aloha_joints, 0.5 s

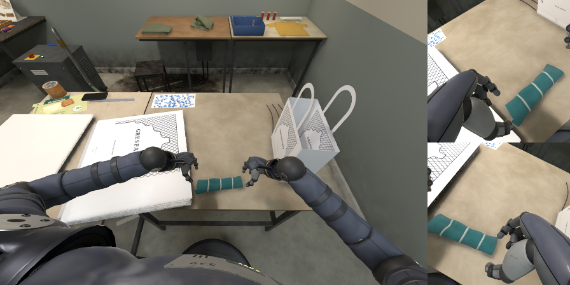R joints 21 33 -46 116 34 -71 46, 422 -59 143, -24 27 -93, 95 27 -16, 31, tips 15 15 124, 15 79 125, 6 43 74, -10 40 66, -21 39 59. L joints 20 55 -52 126 33 -61 66, 398 152 144, -17 -31 -93, -98 6 16, 32, tips 15 -14 124, 15 -79 125, 6 -44 74, -10 -40 66, -21 -39 60. Torso joints 799. Base. Camera 122 14 742, 59 12 -80, 19 -98 0
[0.347, 0.961, -0.902, 2.192, 0.574, -1.059, 1.152, 0.34, 0.015, -0.014, 0.124, 0.015, -0.079, 0.125, 0.006, -0.044, 0.074, -0.010, -0.040, 0.066, -0.021, -0.039, 0.060, 0.365, 0.581, -0.811, 2.033, 0.593, -1.245, 0.804, 0.33, 0.015, 0.015, 0.124, 0.015, 0.079, 0.125, 0.006, 0.043, 0.074, -0.010, 0.040, 0.066, -0.021, 0.039, 0.059, 0.799, 0.000, 0.000, 0.000]

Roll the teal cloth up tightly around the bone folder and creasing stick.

[0.320, 1.033, -0.892, 2.270, 0.563, -1.039, 1.142, 0.34, 0.015, -0.014, 0.124, 0.015, -0.080, 0.125, 0.006, -0.044, 0.074, -0.010, -0.040, 0.066, -0.021, -0.039, 0.059, 0.348, 0.641, -0.798, 2.114, 0.610, -1.248, 0.785, 0.33, 0.015, 0.015, 0.124, 0.015, 0.078, 0.125, 0.006, 0.043, 0.074, -0.010, 0.040, 0.066, -0.021, 0.039, 0.059, 0.799, 0.000, 0.000, 0.000]
